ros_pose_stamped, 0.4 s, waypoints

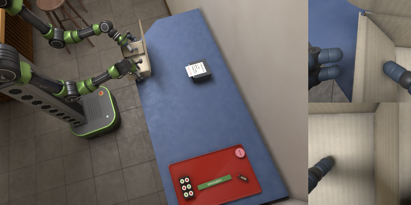R 591 -161 21, 35 -8 -93, -7 -100 6, 73, tips 0 -44 144, 12 46 146, -12 46 147. L 637 44 49, 70 -9 -71, -12 -99 1, 47, tips 0 36 129, 12 -27 131, -12 -29 130. Base. Camera 569 -819 1137, 3 35 -93, 94 -33 -9
right_pose: {position: {x: 0.5908, y: -0.1608, z: 0.0211}, orientation: {x: 0.983, y: -0.027, z: 0.178, w: 0.035}}
right_gripper: {position: 0.0728}
right_thumb: {thumb_x: 0.0000, thumb_y: -0.0439, thumb_z: 0.1439}
right_index: {index_x: 0.0115, index_y: 0.0459, index_z: 0.1462}
right_middle: {middle_x: -0.0115, middle_y: 0.0461, middle_z: 0.1466}
left_pose: {position: {x: 0.6368, y: 0.0435, z: 0.0491}, orientation: {x: 0.923, y: -0.051, z: 0.380, w: 0.029}}
left_gripper: {position: 0.0467}
left_thumb: {thumb_x: 0.0000, thumb_y: 0.0357, thumb_z: 0.1291}
left_index: {index_x: 0.0115, index_y: -0.0270, index_z: 0.1306}
left_middle: {middle_x: -0.0115, middle_y: -0.0292, middle_z: 0.1304}
base: {forward: 0.0000, left: 0.0000, turn_left: 0.000}

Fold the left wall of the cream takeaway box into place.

right_pose: {position: {x: 0.5899, y: -0.1626, z: 0.0063}, orientation: {x: 0.983, y: -0.025, z: 0.172, w: 0.057}}
right_gripper: {position: 0.0753}
right_thumb: {thumb_x: 0.0000, thumb_y: -0.0469, thumb_z: 0.1452}
right_index: {index_x: 0.0115, index_y: 0.0458, index_z: 0.1462}
right_middle: {middle_x: -0.0115, middle_y: 0.0459, middle_z: 0.1467}
left_pose: {position: {x: 0.6405, y: 0.0425, z: 0.0346}, orientation: {x: 0.929, y: -0.051, z: 0.367, w: 0.023}}
left_gripper: {position: 0.0374}
left_thumb: {thumb_x: 0.0000, thumb_y: 0.0336, thumb_z: 0.1289}
left_index: {index_x: 0.0115, index_y: -0.0196, index_z: 0.1306}
left_middle: {middle_x: -0.0115, middle_y: -0.0214, middle_z: 0.1305}
base: {forward: -0.0002, left: -0.0001, turn_left: 0.000}
